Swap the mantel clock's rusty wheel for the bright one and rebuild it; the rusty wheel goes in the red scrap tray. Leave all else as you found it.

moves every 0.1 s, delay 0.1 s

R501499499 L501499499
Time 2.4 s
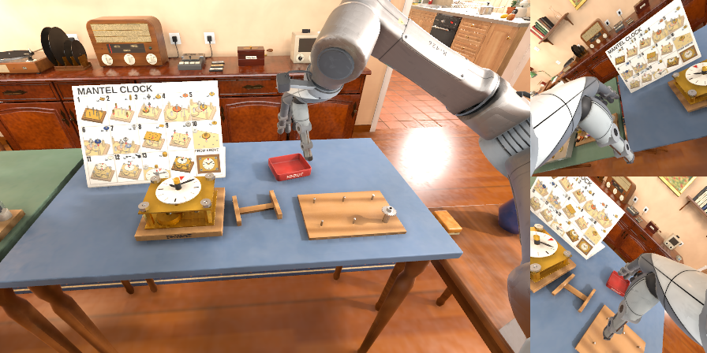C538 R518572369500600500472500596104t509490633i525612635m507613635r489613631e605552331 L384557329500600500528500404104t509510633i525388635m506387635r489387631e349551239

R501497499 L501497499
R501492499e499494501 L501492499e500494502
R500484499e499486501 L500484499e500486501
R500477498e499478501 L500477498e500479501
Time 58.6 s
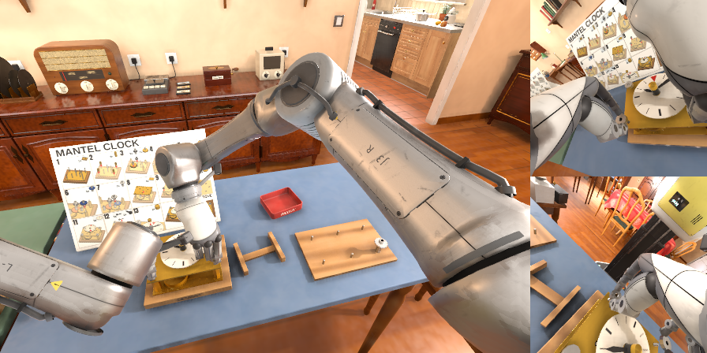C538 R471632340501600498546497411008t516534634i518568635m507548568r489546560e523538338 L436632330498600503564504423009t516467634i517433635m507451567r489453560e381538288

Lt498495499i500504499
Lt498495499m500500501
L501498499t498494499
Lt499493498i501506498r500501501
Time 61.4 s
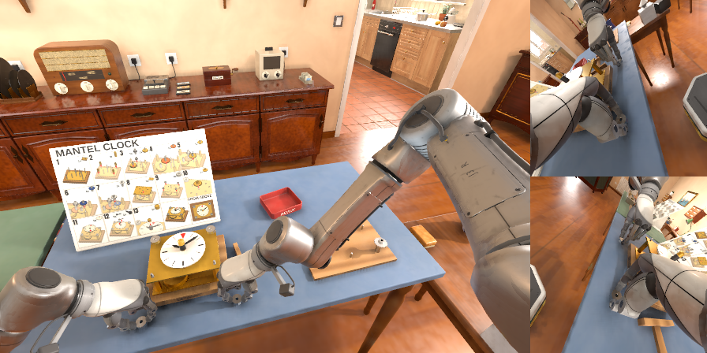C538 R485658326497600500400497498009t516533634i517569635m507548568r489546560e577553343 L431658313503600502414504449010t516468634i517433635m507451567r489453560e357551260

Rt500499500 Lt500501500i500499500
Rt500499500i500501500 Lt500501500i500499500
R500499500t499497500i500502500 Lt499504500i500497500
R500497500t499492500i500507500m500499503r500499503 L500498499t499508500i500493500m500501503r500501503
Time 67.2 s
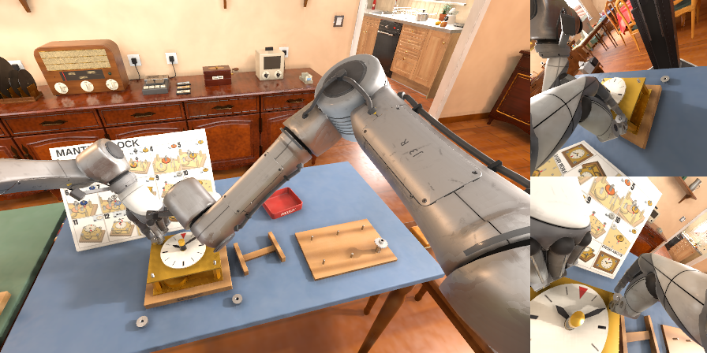C538 R464637365501600504493496600008t515532634i518564634m507547573r489543565e541539343 L430637356502600498407502538007t516465633i516431635m507453575r489457566e389549296

R504499502500440501500t502518495i501491497m500500497r500501497e545495501 L500499500501439499500t501487496m500500497r500499497
R504499503499441501500t502518495m500501497e532493499 L500499500502440499500t501486496m500500497r500499497
R504499505499441501500t502518495r500501498e515493499 L500499500502441499500t501486496m500500497
R503499506499440501500t502518495m500501498 L500499501501440499500t501486496m500499497r500499498
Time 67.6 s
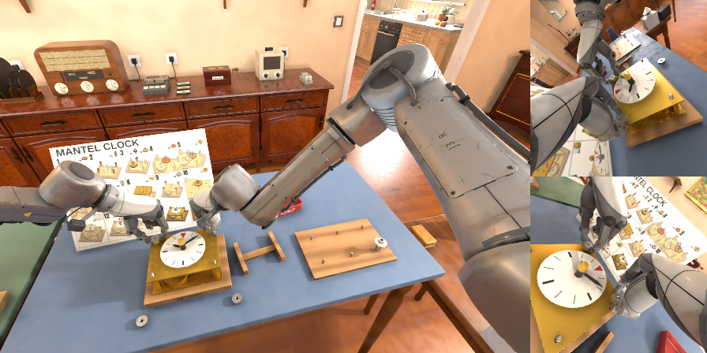C538 R463637364499600502420497560008t515532634i518563634m507547569r489545562e557536344 L430637356502600501411502455007t516465633i517431635m507453571r489456563e374540283

R502499507500440502500t501517495i501489496r500502499e477494499 L501499501501440500500t501485496
R501499507500441502500t502518495e466505500 L501499502502441500500t501485495i502515495r500498499e523477515
R500499506500441501500t501518495e464524502 L500499502502441501500t501484495e514502514
R498498505500441500500t501518495e466545503 L499500500500440501500t502483495i502512496e511521517
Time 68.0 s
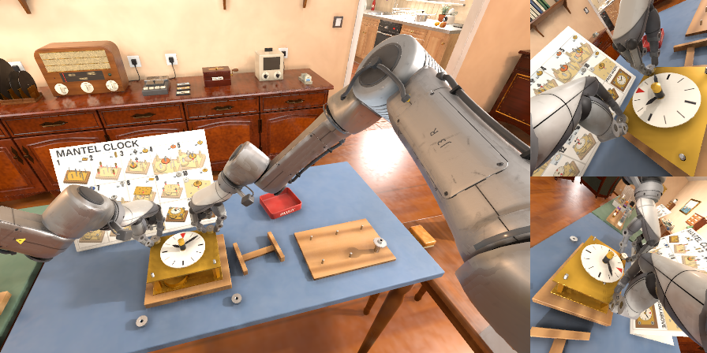C538 R464638365496600500402496479008t515531634i518564634m507548568r489547560e550534344 L430637357502600503475504403009t516468634i517434635m507452568r489454561e378528284

R499499505500441499500t502518495e460553500 L500501498499441501500t502482495i501510497
R499500504500441499500t502518495e446554494 L501501498499441502500t502482495
R498499503500441499500t502517495e433550485 L501500499500441502500t502482494
R496499501500445499500t501516495 L501500499500444502500t502481494
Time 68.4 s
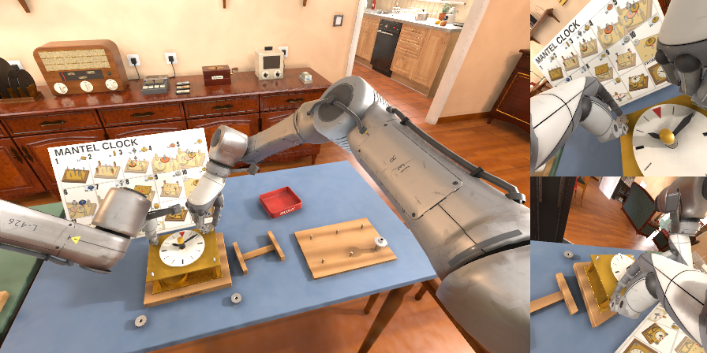C538 R465637365497600498451497413008t516533634i517566634m507548567r489547560e536550344 L429636357500600503556502417009t516468634i517434635m507452568r489453560e386532292

R495499499500464498500t501514495 L501501499499464502500t502482494i502512496
Rt501514495 L501500499499485501500t502483495
R495499497501497499500t501514495 L500500499
Rt501514496 Lt502483495
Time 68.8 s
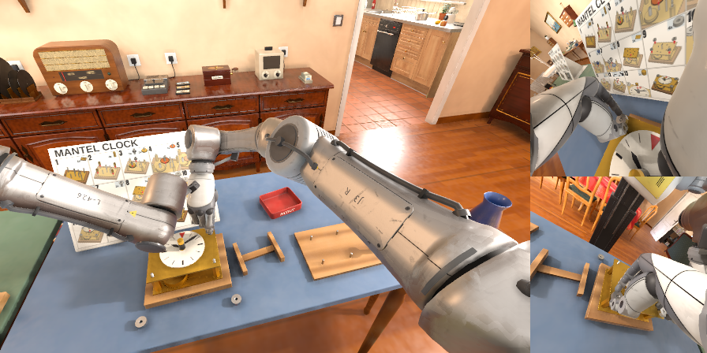C538 R465637366500600496501496400007t516535633i517567635m507548567r489547560e518561337 L429637356497600501591503458008t516467634i517433635m507452568r489453560e397535299

Rt501511497i502489497 Lt501487496i501510497
R496499497500499500500t500504499i500496499 L500500500500499500500t500496499i500504499
R496499497500501501500t500500499i500501500 L499500500500501500500t500501500i501500500
R497497498501521501500t500499500 L499497499500522500500t500501500i500499500
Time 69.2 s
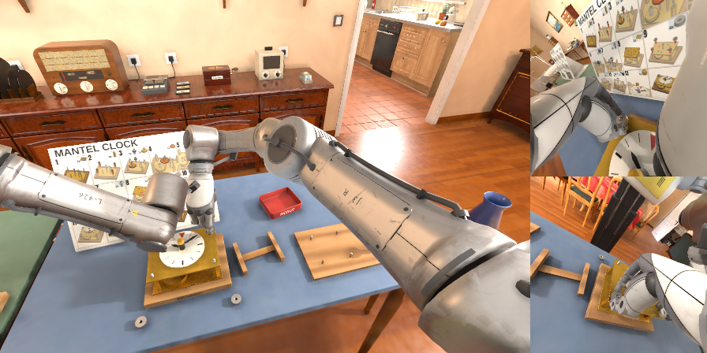C538 R465637366501600496502496400008t516534634i518567635m507548567r489547560e517561337 L429637356497600501591503458009t516467634i516432635m507452568r489453560e397535300

R498493498501545500500 L499494499500545500500t500501500
R501491498500557501500i500499500 L500493498500557500500i500499500e459491470
R502491498500560502500t500498500i500502500 L500494497500559499500t500500499i500497500e458493466
R502495498500561502500t500497500i500504500 L500496497500560499500t500503499i500495500m500501503r500501503e458499464
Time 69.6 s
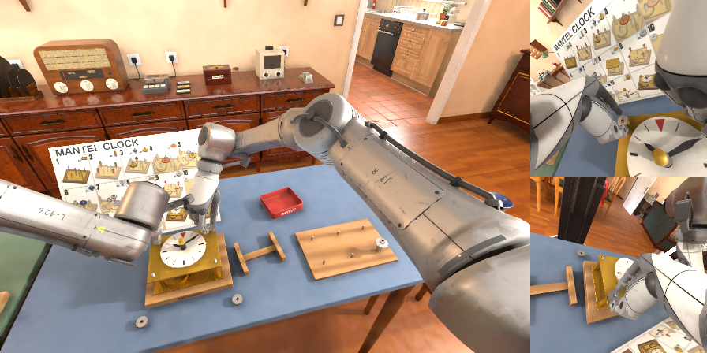C538 R464636365500600498454498411010t516532634i517569635m507548567r489547560e535552342 L430636356497600502559503419013t515470634i517431635m507452568r489453560e388532292

R501497499500561502500t499495500m500499504r500498504 L500498497501561499500t499504500i499495500m500501507r500501506e464502467
R500498499500561502500i499503500m500498507r500499505 L499499498501561498500m500502508r500501506
R501498499500560502500t499497500i499502500m500498508r500499506 L498499498500560498500i500498500m499501507r500501506
R500498498500560502500m500500507r500499506 L498499498499560498500m499500502r500502505
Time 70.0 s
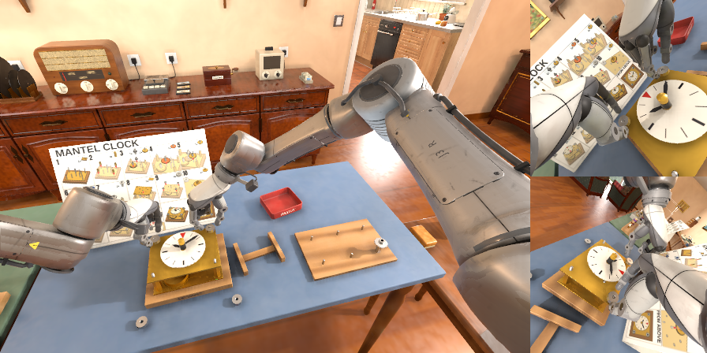C538 R464635365499600500403498477016t515528634i517573635m507547571r489545563e556540344 L430635356499600503477503403018t515473634i516426635m507453574r489454566e374531280

R500498499501560502500i500501500m500500503r500499505 L499498499499560498500m500500502r500502504
R500498499501560501500m500500502r500498504 L500498500500560498500m500500502e518512522
R501498501502560501500m500500502e458480491 L501498500500560499500e519529526
R501498501502561500500e471507499 L500499499499560500500m500499502e523538530
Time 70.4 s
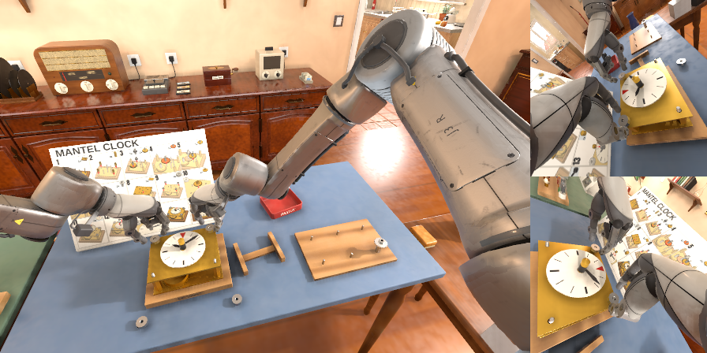C538 R464635365496600500419497558018t515527634i516575635m507546577r489544570e548524340 L430635356502600502412503453018t515474634i517424635m507454578r489457571e377532283

R504501499501561498500m500501502e475525504 L499500498498560501500e531542534
R505503497500560497500 L501501499498560500500m500499502
R503505497500560498500 L501503499498560500500
R500505497501560498500e446519489 L502504499499559501500e558535535
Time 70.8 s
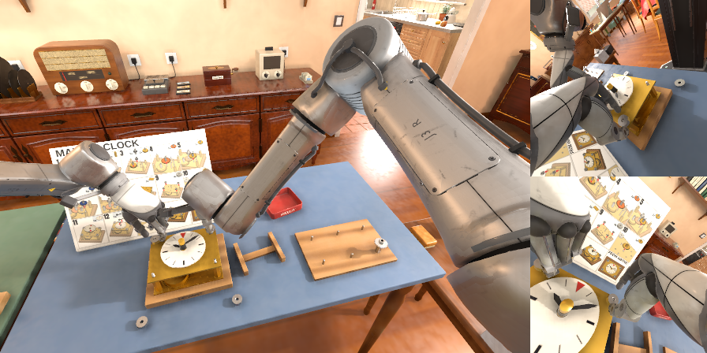C538 R464635366498600503492497600018t515526634i517575635m507547579r489543571e537529340 L429636356503600500407503536019t515474634i517424635m507453580r489457571e388546295

R500506497501556498500e451520488 L502505498499555501500
R500503496501536498500 L502503498498536502500
L502500499499515502500
R501499498500503499500 L502499498
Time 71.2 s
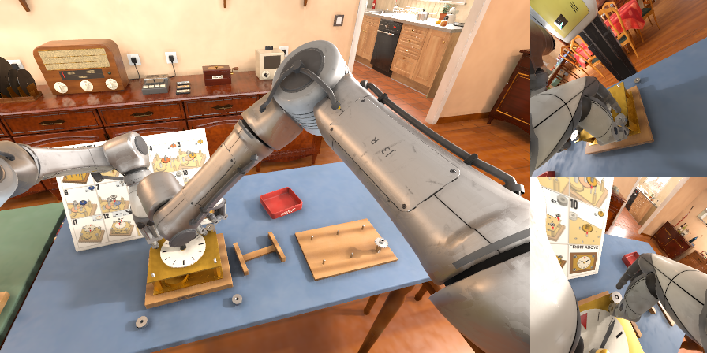C538 R465637366501600503560497580018t515526634i517575635m507547580r489543571e521535336 L430637356503600497454504589019t515474634i517424635m507453580r489457571e407554305

R501499499
hold
hold
hold
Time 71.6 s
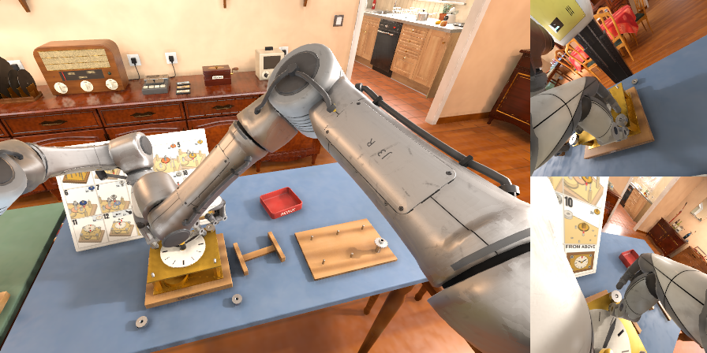C538 R464637366502600503562497579018t515526634i517575635m507547580r489543571e520535336 L430637356501600497456503590019t515474634i517424635m507453580r489457571e407555306

Rt500502500i499498500 Lt500498500i499502500
Rt501505500i500494500 Lt501496500i500506500
Rt501508501i500491501 Li500509500
Rt500503500i501497500 Lt500497500i500505500
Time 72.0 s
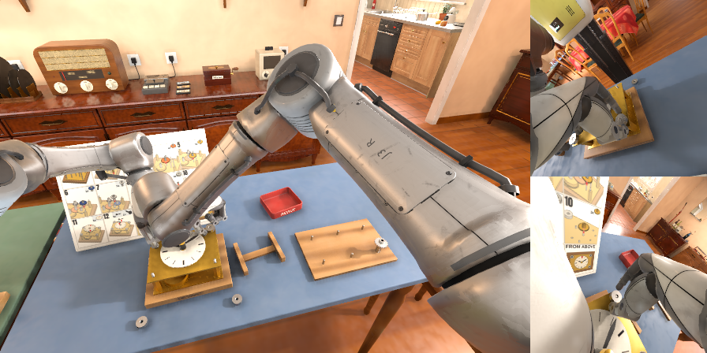C538 R464637366502600503562497579014t515529634i516572635m507547580r489543571e520535336 L430637356501600497456503590015t515471634i516428635m507453580r489457571e407555306

R501499500t500508498i501493498m500500498r500501498 Lt500497500i500504500
Rt501514495i502488495m500500496r500500497 Li499500500
Rt501515495i502487495r500500497 Lt501497500
R501498499501496500500t502517495i502487496m500500497r500500497 L501499499500496500500i501505499m500500499
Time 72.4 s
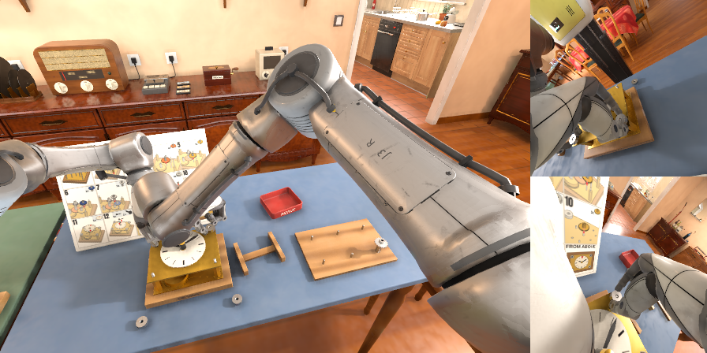C538 R464637366502600502562497579009t516532634i517567634m507547577r489544569e520535336 L430637356501600497456503590011t515469634i516431636m507453580r489457571e407555306

R501498500501477500500t501514496i501490497m500500497r500500497 L501499498500477500500t501491498i502512497m500500497r500499498
R501498501500455500500t501512497i501492498m500500497r500500497 L501499498500455500500t501486495i503518494m500500496r500500497
R502499500500443500500t501511498i501494499m500500497r500501497e543488511 L500499498500443500500t501485495r500500497
R503499499500441500500t501513497i501493498m500500497r500501497 L500499498501440499500t501483495i502517494m500500497r500500497
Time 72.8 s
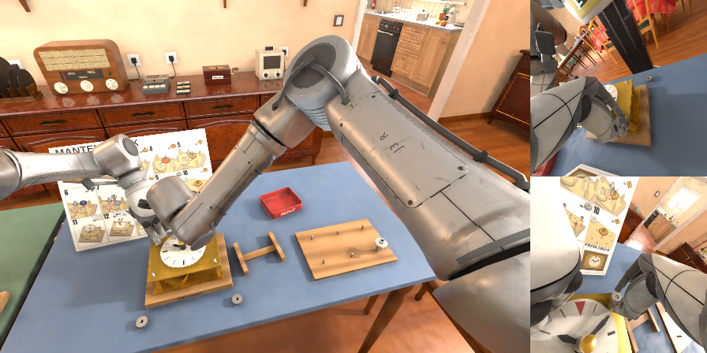C538 R464637366501600503524496597009t515532634i517566634m507547573r489543565e526533338 L430638356502600497423503564008t516468634i517433635m507453577r489456569e400553302

R503499499500440501500t502515496i501492498m500500497r500501497e553497510 L500498499501440499500t501484496m500500497r500500497
R503499500499440501500t502517495i501490497m500500497 L500498499501440499500t501484496m500500497r500500497e457480463
R503499501499440501500t502518495i502489497m500501497r500501498 L500498499501441499500t501484495m500500497r500499497
R503499502499441501500t502517495i502489496 L500498498501440499500t501484495m500500497r500499497
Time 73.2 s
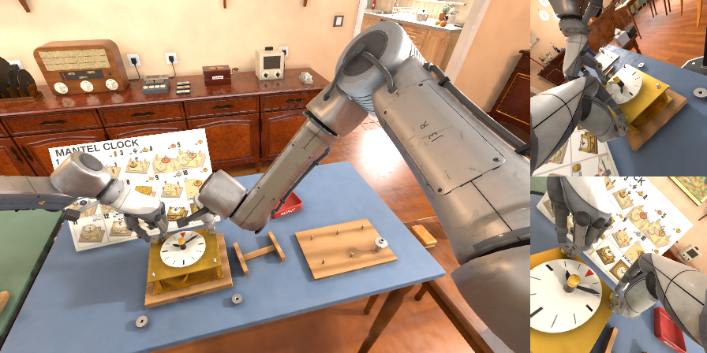C538 R464637365499600503443497582008t516532634i517566635m507547569r489545562e545529342 L430637356502600500401502484008t516467634i517433635m507453574r489456565e379545288

R503499502499441501500t502517495r500501499 L500499498501440499500t501484495m500500497r500499497
R502499502499440501500t502517495r500501499 L501498499501441500500t501484495m500500497r500499497
R502499502499440501500t502517495 L501498499501441500500t501484495i503517494m500500497
R502499502499441501500e481524504 L501498500502441500500t501484495m500499497r500499499e524475516
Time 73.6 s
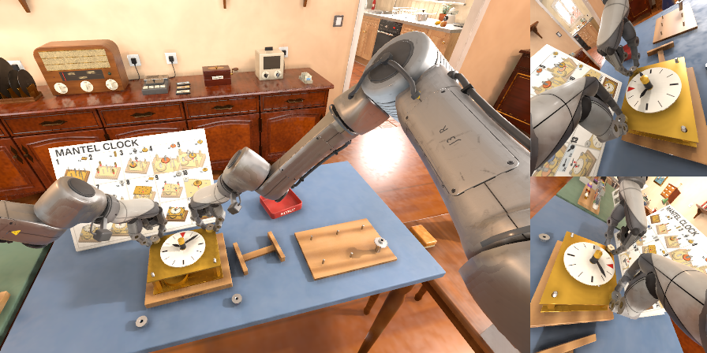C538 R464637365498600501401498511009t516532634i518566634m507548568r489546560e556533343 L430637356502600501446502416008t516467634i517433635m507452570r489455561e374533281

R501499502499441501500 L501498500502440501500t501484495r500499499e518498517
R500499502499440500500e458538502 L500498498500440502500t501483495e509522516
R499499502499440500500t502515495i501487496 L500499497499441502500t501482495i502515495e517527523
R499500501500441499500t502514496e440548492 L500499497499441502500t501482495
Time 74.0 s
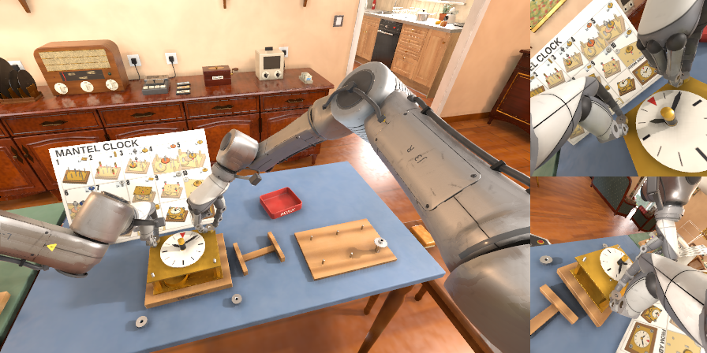C538 R464638366497600499426497432008t516534633i517568635m507548568r489546560e546543344 L429637356501600503528502404009t516468634i517434635m507451568r489454560e380531286

R499499500500441499500e435554484 L501499498500440502500t501483495
R500499500500445498500 L502498498500444502500t501484495
R499499499500464498500t501511497 L502498497499464502500t501483495
Rt501510497 L501499497499486502500t501484495
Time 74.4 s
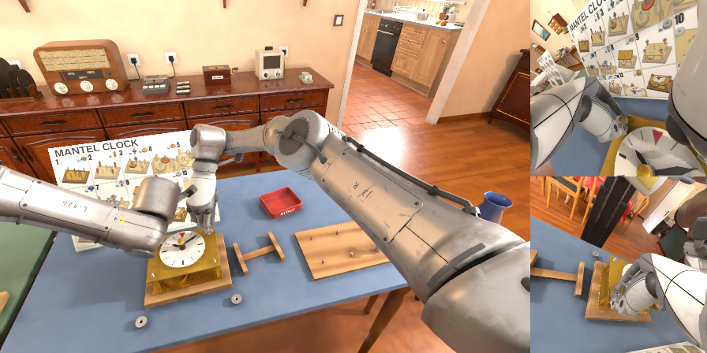C538 R464637366499600497497497400006t516537633i516571635m507548568r489546560e523560339 L429637356499600502588502453009t516467634i517433635m507452568r489454560e393536297

R500499497t501509497 Lt501484495i503517494
Rt501509497i503483495 Lt501484495
Rt500507498i502487497 L501499498t501488497i502513496
R500499498500498500500t500503499i501496499 L501499498500499500500t500496499i500505499
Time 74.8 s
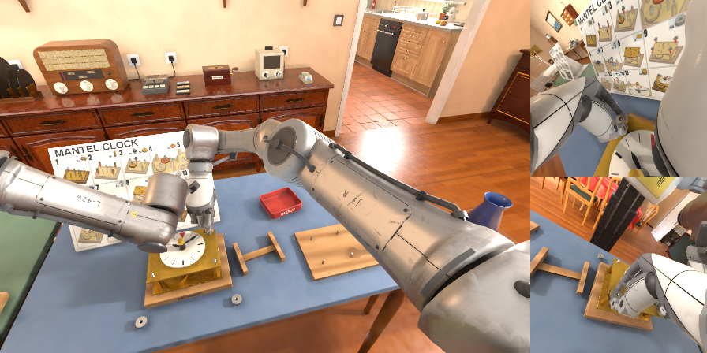C538 R464637366500600497502497400007t516536633i516570635m507548568r489546560e518562337 L430637356497600501591503458008t516467634i517433635m507452568r489454560e396537299

R500499498500501500500t500501500i500501500 L501498498500501500500t500501500i499500500
R501497498501522500500t500499500 L500496499500521500500i499500500
R501494498501545500500i500501500 L500493499500545500500t500501500i500500499e469490478
R502491497500557501500t500499500 L501492498500557500500t500501500i500499500e461488470
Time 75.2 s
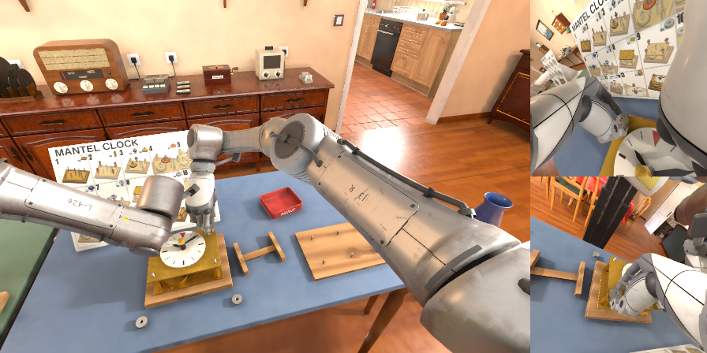C538 R465637366500600497482498402009t516535633i516573635m507548568r489546560e521561338 L430637356498600502581503442011t515469634i516431636m507452568r489454560e395537297

R502492497500560502500t500497500i500502500 L501493497500560500500t500502500i500497500e459493466
R502494498500560502500t500496500 L500496498500561499500t499505500i500493500m500501503r500501503e461498465
R501496499500560502500t499495500m500500502r500499502 L499498499500561499500m500501505r500501506e467500468
R500498499500560502500t499495501m500499506r500499505 L499499498500560499500m500502508r500501507
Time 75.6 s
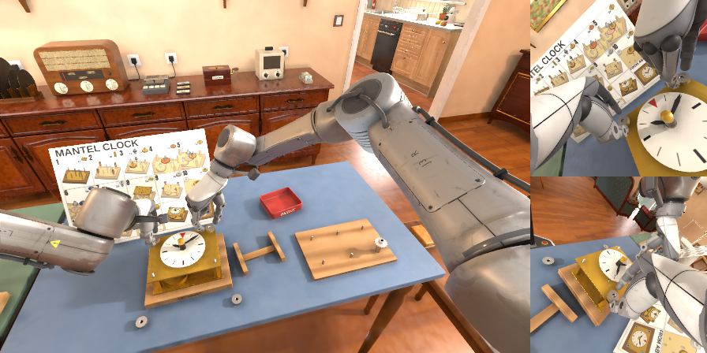C538 R464635366499600499415499448014t516532633i516575635m507548568r489546560e548547344 L430635356498600502510502401017t515472634i516427635m507452569r489454562e379532285

R500498498500560502500t499496501m499500506r500498508 L499499498500560498500i500499500m499501508r500501506
R500498497501560502500m499500507r500498507 L499499499500560498500m499500507r500501505
R500498498501560502500t500498500m500500503r500499505 L499498500500561498500m500500502r500501504e514500515
R500498499501560501500m500500502r500499503e457462488 L500497500500561498500m500499502
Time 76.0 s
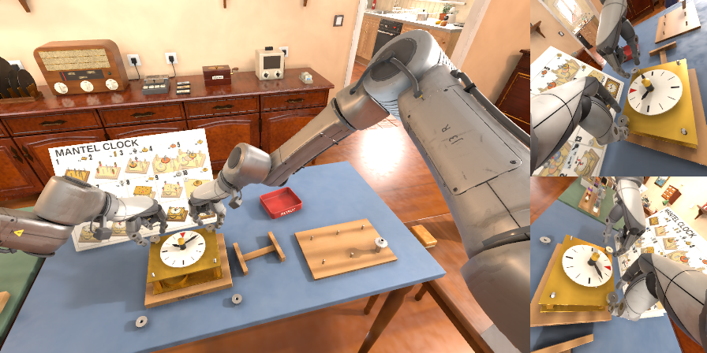C538 R464635366497600500405497530018t515527634i516576636m507548575r489544568e556532343 L430635356501600502431502427019t515474634i517424635m507454579r489456569e374530280

R500498500501560501500m500500502r500500502e460481491 L500499499499560499500e518528526
R503500500502560499500e471507499 L500500499499560499500e521541529
R504502499501560498500m500500502r500500501e474524503 L499501499499560500500m500500501e529544533
R504504497500560498500m500500502 L500501500499560501500
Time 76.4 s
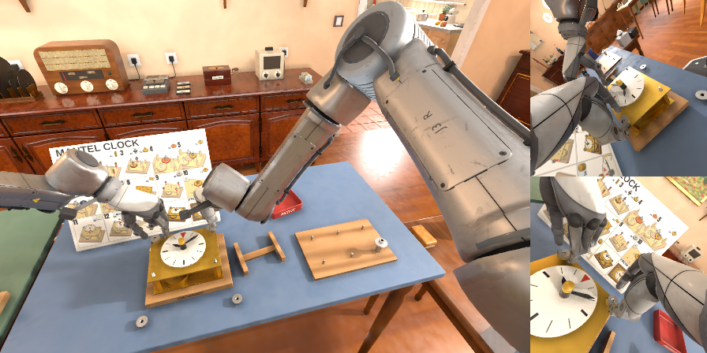C538 R464634367497600503461496592019t515526634i516576636m507547578r489544571e544524340 L430635356504600501400503505019t515474634i517424635m507453579r489456571e381538289

R502504497501560498500m500500502 L501503499498560501500
R501504497501559498500m500500502e445519490 L502504499498560501500e557537535
R500506496500555498500e451521489 L502504499499556501500e554533528
R500504496500536498500 L502503498499536501500
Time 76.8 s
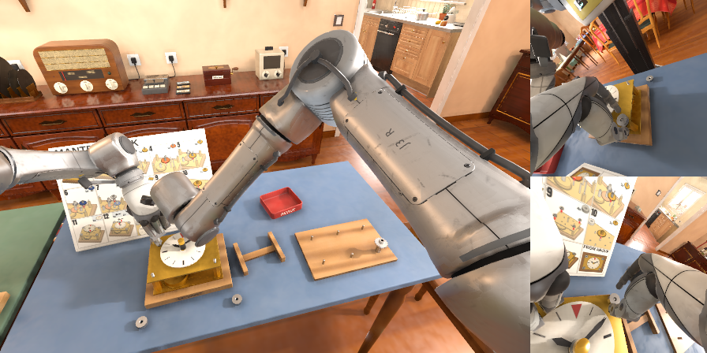C538 R465636366500600503543498590019t514526634i516576636m507547580r489543571e528532338 L430636356503600498438503578019t515474634i517424635m507453580r489456571e399551302

R500501497501515498500 L502500498499514502500
L502499498
R501499498
Rt500501500i500498500 Lt500499500i500502500
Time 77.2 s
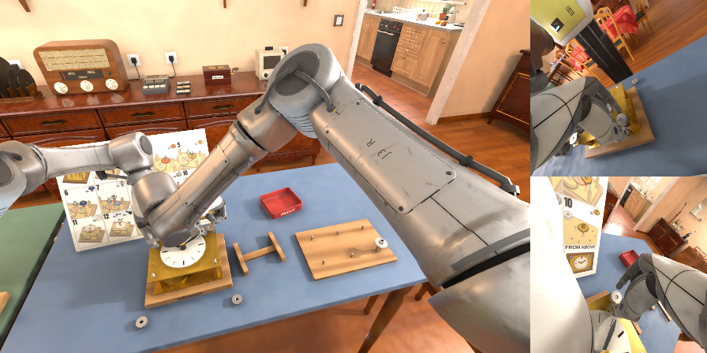C538 R465637366502600503562496579019t514526634i516576636m507547580r489543571e520535336 L430637356502600497456503590019t515474634i517424635m507453580r489456571e407555305

Rt501505500i500495500 Lt501496500i500505500
Ri500495500
Ri500494500 Lt501496500i500505500
Rt500499500i500494500 Lt501497500i500505500
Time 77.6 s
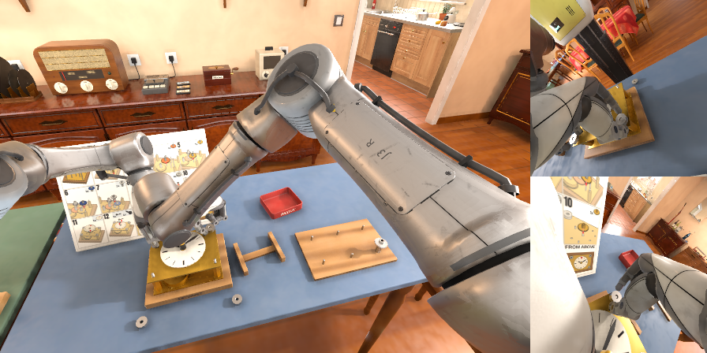C538 R465638366502600503562496579014t515529634i517571636m507547580r489543571e519535336 L430638356501600497456503590014t515471634i517428636m507453580r489456571e407555305

Rt500502499i500497499 Lt500497500i500505500
Rt501508498i501494497m500500498r500500498 L501498499500501500500t500500501
Rt501517496i502486495m500500496r500500497 Lt500495499i500506498m500500499r500500499
R501499500500496500500t501518495i502484495r500500497 L501499498500496500500t501489497i502512496m500500497r500500497
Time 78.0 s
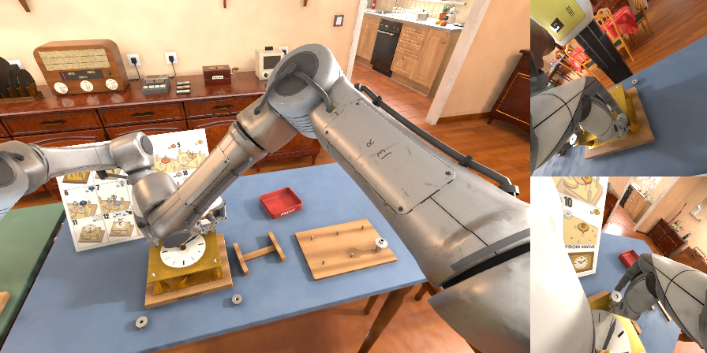C538 R465638366502600503562496579010t515531634i517567634m507547579r489543570e519535336 L430637356501600497457503590011t515469635i517431636m507453580r489456571e408555306

R501498500500476500500t501517496m500500497r500500497 L500499498500476500500t501484495i503517494m500500496
R501498500500455500500t501517496m500500497r500500497e532489509 L500499498500455500500t501485495r500500497
R501499500500444500500t501517495i502487496m500500497r500500497e541487510 L500499498501443500500t501484495i502517494m500500497r500500497
R501499499500441501500t501518495m500500497r500500497 L500499498501440500500t501484495m500500497r500500497
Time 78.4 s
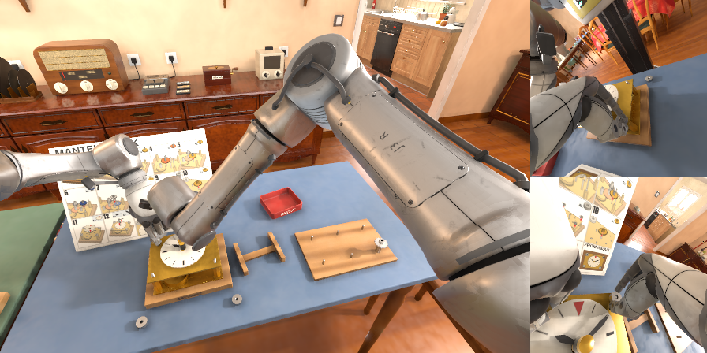C538 R464637366502600504524496597009t515531634i517565634m507548575r489543566e525533338 L430637356502600498424503565008t516467634i517433635m507453576r489456568e399554302

R502499499499440501500t501518495m500500497r500501497e555498511 L500498498501440499500t501484496m500500497r500500497
R503499500499440501500t501518495m500500497r500501497 L500498498501440499500t501484496m500500497r500499497
R502499500500440501500t501518495m500500497e549507506 L500499498501440499500t501484496m500500497r500499497e464479465
R503499500500440501500t501518495m500500497r500501498 L500499498501440499500t501484495m500500497r500499497
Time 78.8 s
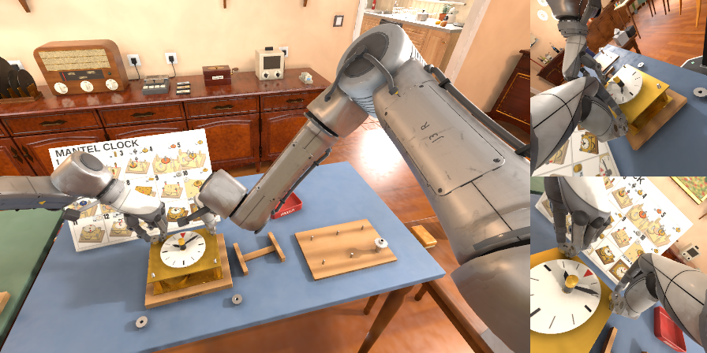C538 R464638366499600503443497582009t515531634i517565635m507548571r489544562e545530342 L430637356501600500401501485008t516467634i517433635m507453572r489455564e379546288

R503499501499440501500t501518495m500501497 L501498498501440499500t501484495m500500497
R503499501499440501500t501518495r500501499 L501499498502440499500t501484495m500499497r500499498
R503499502499440501500t501517495r499502499 L502498498502440499500t501484495
R502499502499440501500t501517495 L502498499502440500500t501484495r500499499e529470519
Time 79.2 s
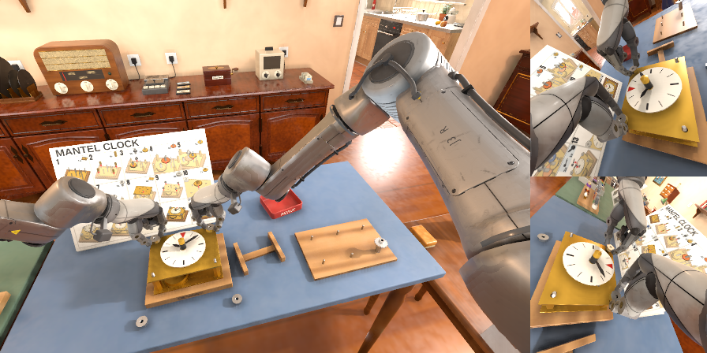C538 R464637366498600502401498511009t515532634i517566635m507549568r489545561e556533343 L430637356502600502446503416008t516467634i517433635m507452569r489454561e374533281

R502499502499440500500t501517495 L502498500501440501500t501484495e522493519
R501498502499440500500t501516495e458538501 L501499498500440502500t501482495i502515495e512519518
R500499501499440500500t501515496i503484495e451548498 L500499497499441502500t501482495e518524523
R500499501499441499500t501515495 L501499497499441502500t501482495
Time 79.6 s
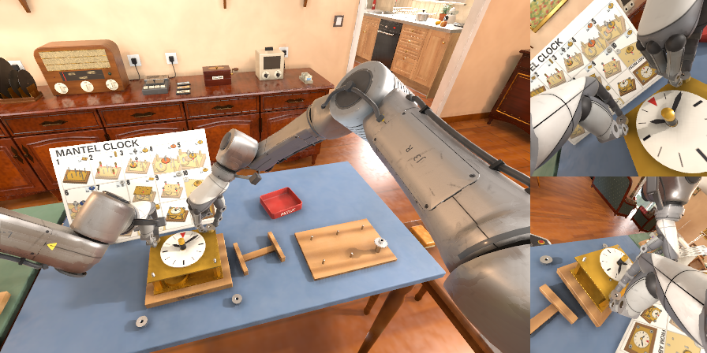C538 R464637366497600498426497432008t516534634i516568635m507549568r488547560e545542344 L430637357500600503528503404009t516468634i517434635m507452568r489454560e381530287

R500499501500441499500t500513496e433552483 L502499498500441502500t501483495e544510534
R501499500500445499500t500512496i502483494 L502499498500444502500t501483495
R501499499500465498500t500511496 L503499498499464502500t501483495
R500499499501485498500t499511497 L503499498499486502500t501483495
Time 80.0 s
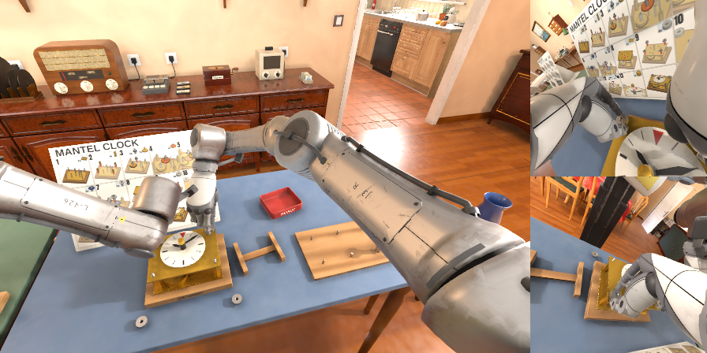C538 R464637366498600496496496400007t516535633i517570636m507549568r488547560e523560339 L430637356498600502588503453009t516467634i517433635m507452568r489454560e394535297

Rt500510497 L502499498t501484495i503516495
Rt499510497 Lt501484495
Rt499508498i502486496 Lt500488497i502513496
R501499499501499500500t500503499i501495499 L501499499500498500500t500496499i500505499
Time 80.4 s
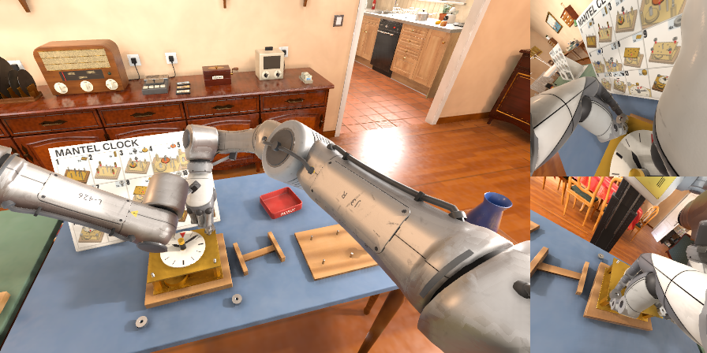C538 R464637366500600496502496400007t516536633i516570636m507549568r488547560e517563337 L430637356497600501590504457008t516467634i517433636m507452568r489454560e398536299

R502498499501502500500t500500499i500501500 L501499499500501500500t500501500i499500500
R502496499501522500500t500499500 L501496499500521500500i500499500e488495492
R502493498500544500500t500499500i500500499 L501493499500544500500t500501500e472489480
R502492498500557501500t500499501i500500499 L501492498500557500500t500501500i500499500e460489470
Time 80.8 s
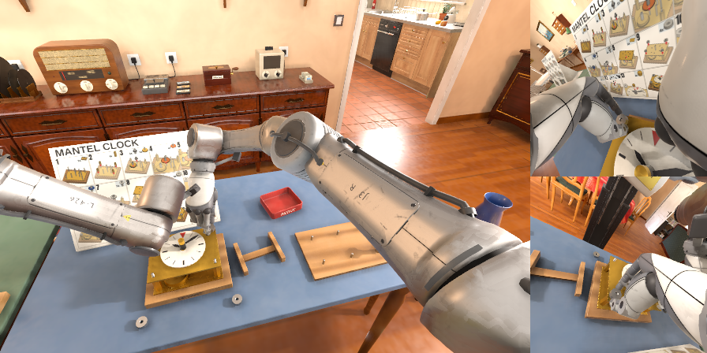C538 R465637366500600498483498402010t516535633i516573636m507549568r488547560e521560338 L430636356497600502581503442011t515469634i517431636m507452568r489454560e396535298

R502492498500560501500t499497500i500502500 L501494497500560500500t500502500i500497500e457495466
R501494498500560502500t499494500i500504500m500499504r500499503 L500496497500560499500t499505500i499494500m500500502r500501503e459499465
R500497498500560502500t499494500i500503500m500499506r501497507 L499498498500560499500m500500505r500502506e465502468
R500498498500561502500t499495501i500501500m500500506r501497507 L498500498500561498500m500500506r500502508
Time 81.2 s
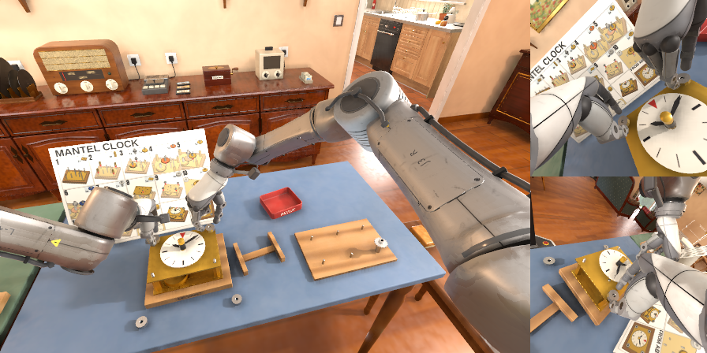C538 R465635366499600499415499447015t515530633i516576635m507548570r489546562e547546344 L430634356498600503510503401016t515472634i516427636m507452569r489454562e380531286

R501497498500560502500m499500507r500498507 L498499499500561498500m500501504r500502507
R500497498501560502500 L498499499500560498500m500500502r500501505
R500498498501560502500t500499500m500499504r500500503 L499498499500560498500m500500502
R499499498501560501500i500499500m500500502 L499498499499560499500m500500502e519511523
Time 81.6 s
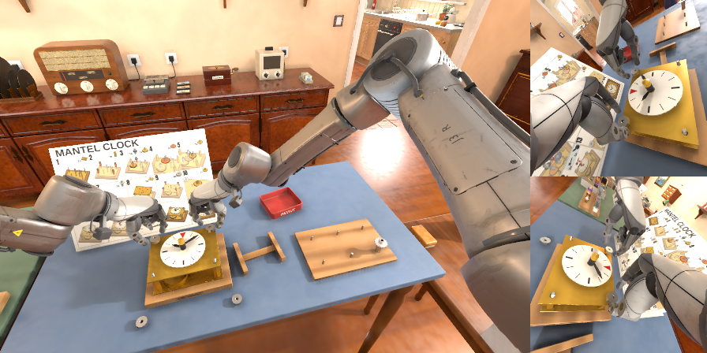C538 R464635366497600500405498530019t515527634i516576636m506547578r489543570e556532343 L430635356501600503431503428019t515474634i516425636m507453574r489457570e374530280

R500498499501560501500m500500502e457479490 L500498500499560499500m500500502r500500501e520527527
R501499500502560500500r500500501e472507499 L500500499499560500500m499500502e522539530
R505502498501560498500e476525504 L500501499498560500500m499500502e531542534
R505503497500560497500m500500501e463523500 L500502499498559501500m500500502
